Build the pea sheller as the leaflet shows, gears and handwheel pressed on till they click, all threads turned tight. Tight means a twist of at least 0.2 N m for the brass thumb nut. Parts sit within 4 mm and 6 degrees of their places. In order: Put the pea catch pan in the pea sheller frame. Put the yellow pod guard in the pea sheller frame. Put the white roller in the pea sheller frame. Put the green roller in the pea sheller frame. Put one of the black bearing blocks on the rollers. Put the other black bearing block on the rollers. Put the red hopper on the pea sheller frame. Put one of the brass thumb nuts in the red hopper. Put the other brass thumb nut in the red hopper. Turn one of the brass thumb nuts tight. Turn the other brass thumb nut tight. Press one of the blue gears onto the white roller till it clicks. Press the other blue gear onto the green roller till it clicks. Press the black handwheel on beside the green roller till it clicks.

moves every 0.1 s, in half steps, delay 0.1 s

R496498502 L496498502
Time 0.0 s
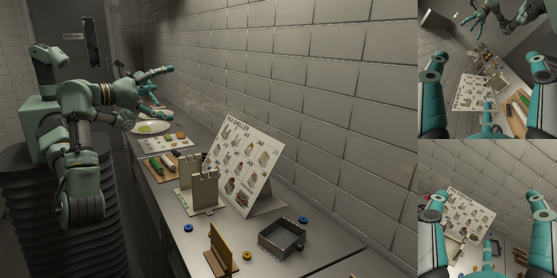C521 R465539448583508555555501417142t500418647i571541647m429541647e422594381 L423561556530511405406522473142t500582647i571459647m429459647e373616621

B499498501
B498491503
B496482507
R499498492 L499496492 B494473510
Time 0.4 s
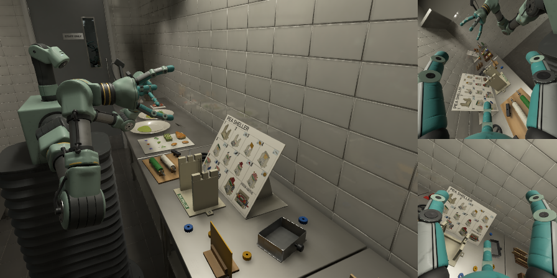C521 R466539448583508556556500417142t500418647i571541647m429541647e423594380 L423561556530510405406522473142t500582647i571459647m429459647e373616619

B492464513
B490456516
B488450519
B487445521
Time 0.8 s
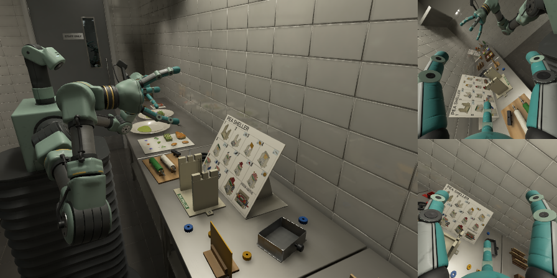C521 R471539437580508559559501419142t500418647i571541647m429541647e431594369 L424561542534511407408522469142t500582647i571459647m429459647e372616606

B487440522
B486436524
B486434524
B485433525
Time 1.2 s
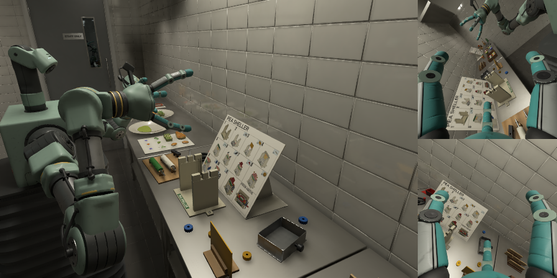C521 R481539420576508564564501424142t500418647i571541647m429541647e444594351 L427561522540510409410522463142t500582647i571459647m429459647e370616584

B485434524
B486436524
B487439523
B488443521
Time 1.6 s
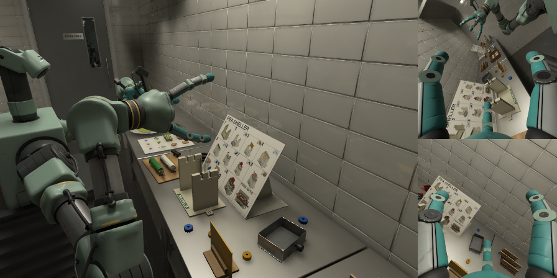C521 R493539402571508570570501428142t500418647i571541647m429541647e461594331 L432561500547511412413522457142t500582647i571459647m429459647e371616558

B488449519
B490456517
B491463514
B493471510
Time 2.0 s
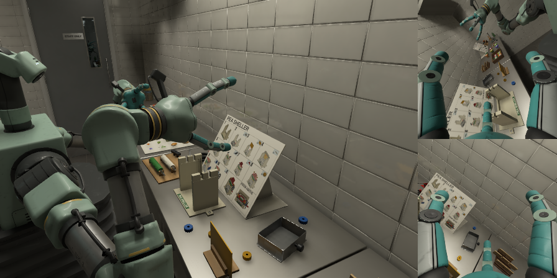C521 R503539390567508573574501432142t500418647i571541647m429541647e476593317 L437561485551511415415522452142t500582647i571459647m429459647e372616538

B495480507
B498490504
hold
hold
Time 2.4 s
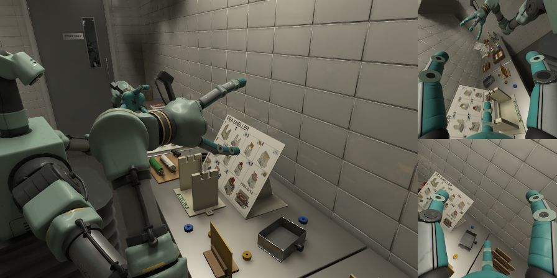C521 R507539386566508575575501434142t500418647i571541647m429541647e482593310 L439561479553511416416522450142t500582647i571459647m429459647e373616530

hold
hold
hold
hold
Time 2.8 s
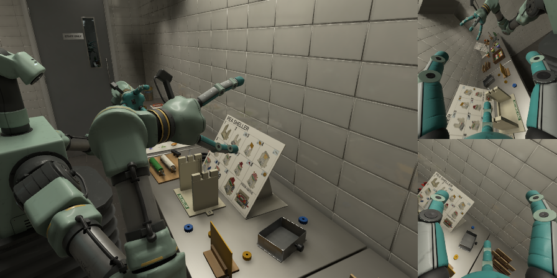C521 R506539387566508574575501434142t500418647i571541647m429541647e482594311 L438561480553510416416522450142t500582647i571459647m429459647e373616530

hold
hold
hold
hold
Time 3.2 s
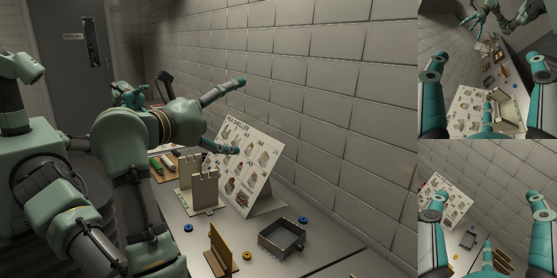C521 R507539387566508574575501434142t500418647i571541647m429541647e482594311 L439561480553511416416522450142t500582647i571459647m429459647e374616530

hold
hold
hold
R496498502
R496498505500498503500
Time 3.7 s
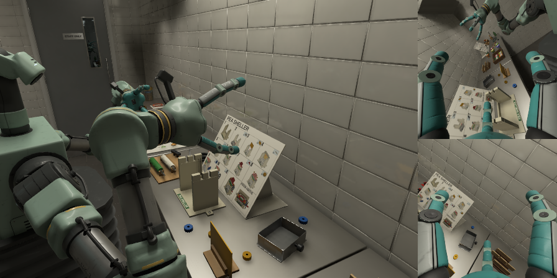C521 R507539387566508574575501434142t500418647i571541647m429541647e482594311 L439561480553511416416522450142t500582647i571459647m429459647e374616530

R498500509502498507500
R500500513506496509500
R501502516506496512500e510500513
R500504520506494515500e514500515
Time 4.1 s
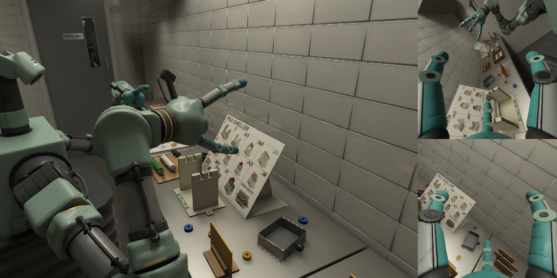C521 R507539388565509576576505435142t500418647i571541647m429541647e482593311 L438561480553511416416522450142t500582647i571459647m429459647e374616530

R502506524507494518500e516498519
R501508528507494520500e514496515
R503506532508492523500e515494516
R501508536508492526500e517494518
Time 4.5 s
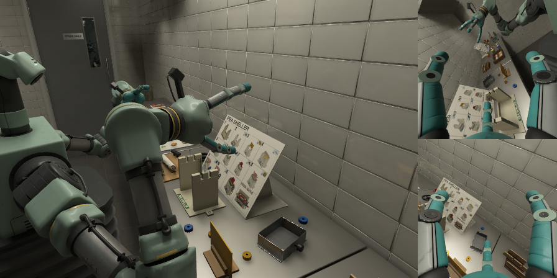C521 R508541393561514578577516438142t500418647i571541647m429541647e485593314 L439561480553511416416522450142t500582647i571459647m429459647e374616530

R501508538508492529500e518492519
R500510543509492532500e519490522
R501510546510492533500e519490524
R500512550509492534500e521488528
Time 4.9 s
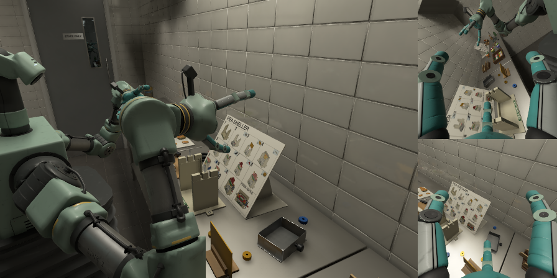C521 R508543400554520582575534443142t500418647i571541647m429541647e487591317 L439561480553511416416522450142t500582647i571459647m429459647e374616530

R499512552508494536500
R498512553506494539500
R496512555506494539500e522476531
R495514556503496540500e521474528
